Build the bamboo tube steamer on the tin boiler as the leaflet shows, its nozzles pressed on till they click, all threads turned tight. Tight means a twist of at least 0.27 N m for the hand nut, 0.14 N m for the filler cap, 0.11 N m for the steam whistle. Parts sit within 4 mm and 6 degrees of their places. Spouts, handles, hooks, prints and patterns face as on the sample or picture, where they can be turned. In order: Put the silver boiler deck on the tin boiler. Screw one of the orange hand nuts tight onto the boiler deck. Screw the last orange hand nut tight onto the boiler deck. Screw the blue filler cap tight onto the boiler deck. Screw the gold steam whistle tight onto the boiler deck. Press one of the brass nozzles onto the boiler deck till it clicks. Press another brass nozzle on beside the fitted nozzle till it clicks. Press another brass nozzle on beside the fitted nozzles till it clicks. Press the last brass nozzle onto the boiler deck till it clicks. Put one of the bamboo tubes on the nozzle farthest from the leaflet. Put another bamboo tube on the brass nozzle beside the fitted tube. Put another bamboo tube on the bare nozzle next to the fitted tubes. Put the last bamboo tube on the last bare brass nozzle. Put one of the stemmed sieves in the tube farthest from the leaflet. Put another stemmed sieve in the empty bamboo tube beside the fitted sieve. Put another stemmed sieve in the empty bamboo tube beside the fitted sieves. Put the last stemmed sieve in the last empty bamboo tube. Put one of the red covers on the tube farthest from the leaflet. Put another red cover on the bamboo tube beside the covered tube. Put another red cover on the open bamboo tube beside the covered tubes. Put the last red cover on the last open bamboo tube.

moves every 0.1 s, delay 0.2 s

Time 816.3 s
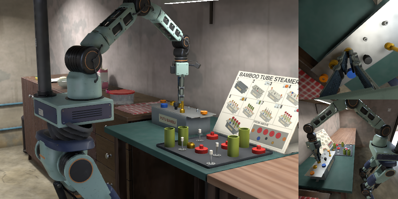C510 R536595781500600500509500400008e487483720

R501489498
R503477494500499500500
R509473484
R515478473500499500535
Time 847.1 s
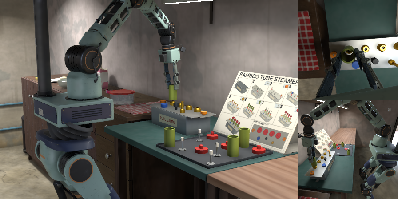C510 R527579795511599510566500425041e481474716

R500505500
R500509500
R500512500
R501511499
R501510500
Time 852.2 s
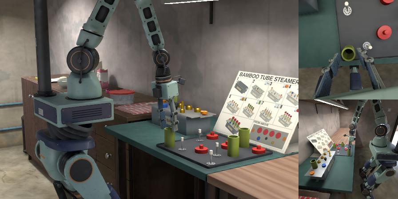C510 R519605684511599510566501425053e478454665

hold
hold
R500500500500500500484
hold
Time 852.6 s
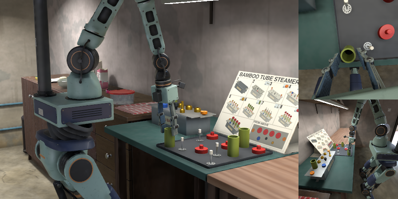C510 R519608684511599510566500425053e481456665

hold
hold
hold
hold
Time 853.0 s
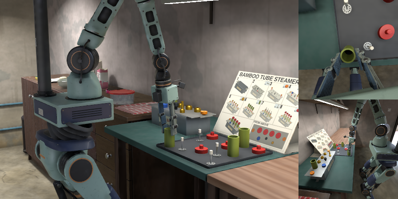C510 R519608684511599510566500425042e481456665

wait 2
R500487501
R501474504
R502465515
R505463527
R507467537
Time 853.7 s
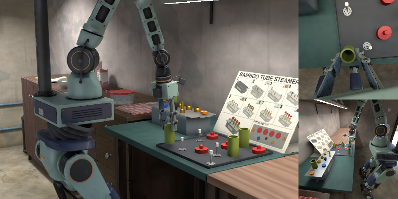C510 R519602685511599510566500425042e475453665

R508471544
R509476547500500500500
R510478548
R509480548
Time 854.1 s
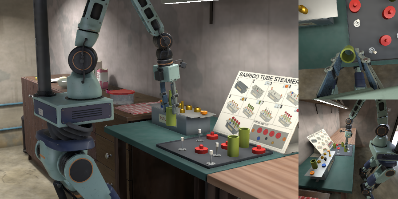C510 R521587700511599510566500425042e464449671

R509479549
R509479549
R509479549
R509480547
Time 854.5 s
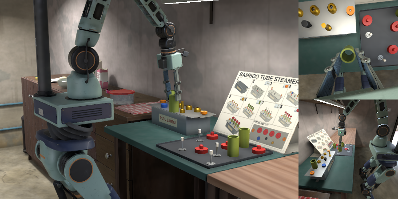C510 R525578721511599510566500425042e464449676

R509479548
R510480549
R510483550
R510489550
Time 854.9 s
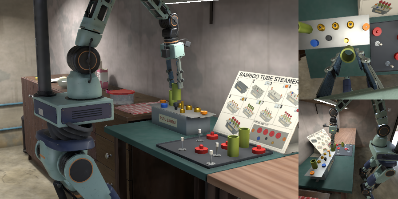C510 R529568743511599510566500425042e468452683

R509495550
R509505548
R508516542
R506527531
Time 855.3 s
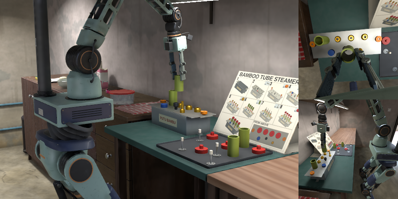C510 R533563765511599509566500425042e475458695

R504533519
R502530509
R501520503
R500510500
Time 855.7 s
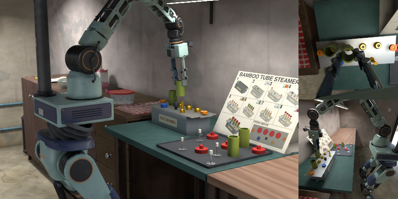C510 R535574779511599509566500425042e482468706

R500503499
hold
hold
R500505500
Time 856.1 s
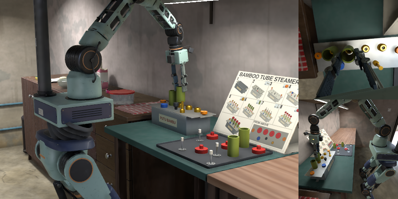C510 R535579780511599510566500425042e484470708

R500509500
R500512500
R500511500
R500510500
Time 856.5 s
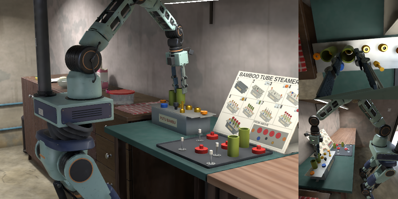C510 R536582780511599510566500425042e484471708

R500508500
R500505500
R500502500
hold
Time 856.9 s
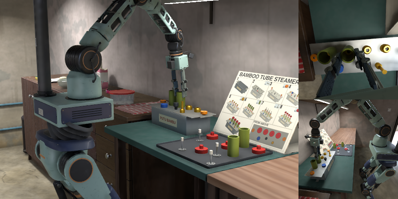C510 R535586780511599510566500425042e485472709

hold
R500500500500500500511
hold
R500500500
hold
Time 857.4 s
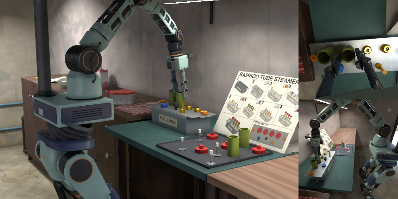C510 R535586780511599510566500425050e485472709

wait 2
R500488500
R501475499
R503469494
R507471487
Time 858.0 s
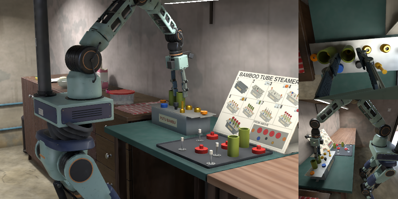C510 R535585780511599510566500425053e485472709

R514480476
R520491465
R524501458
R525507455
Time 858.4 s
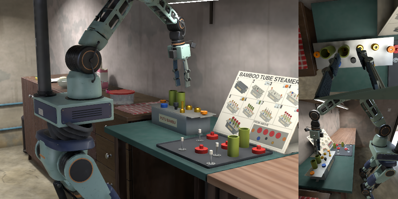C510 R539573774511599510566500425053e483466703

R526510454
R526511454e513500477
R525511455
R526510454
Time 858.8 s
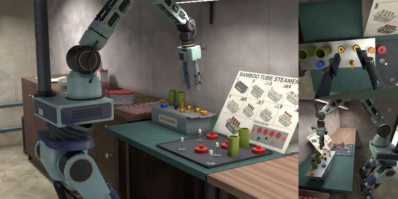C510 R550575755511599510566500425053e486464693

R525510455
R526510454
R526510455
R526510454
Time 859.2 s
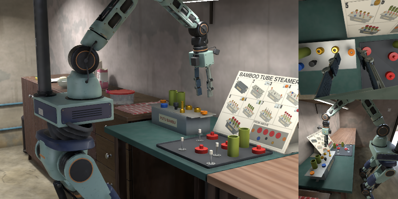C510 R562579735511599510566500425053e491465684

R525511456
R526511455
R526511454
R525510455
